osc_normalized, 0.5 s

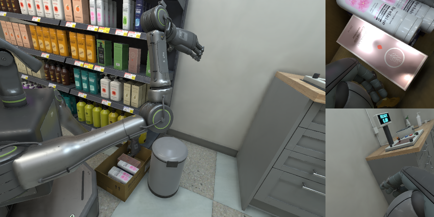R 712 9 992, 46 72 -52, 86 -50 8, 114, tips 18 -13 147, 25 124 148, 5 125 149, -15 125 145, -33 123 122. L 561 362 81, -20 63 -75, -26 70 66, 24, tips 18 -34 148, 28 -76 150, 7 -77 149, -12 -48 79, -26 -47 71. Camera 303 -643 1045, 42 80 -44, 91 -40 13

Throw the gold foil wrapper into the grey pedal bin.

[0.000, 0.001, 0.000, 0.000, 0.000, 0.000, -1.00, 0.000, 0.000, 0.000, 0.000, 0.000, 0.000, 0.000, 0.000, 0.000, 0.000, 0.000, 0.000, 0.000, 0.000, 0.000, -0.010, 0.010, -0.080, 0.000, 0.000, 0.000, 0.58, 0.000, 0.000, 0.000, 0.000, 0.000, 0.000, 0.000, 0.000, 0.000, 0.000, 0.000, 0.000, 0.000, 0.000, 0.000]
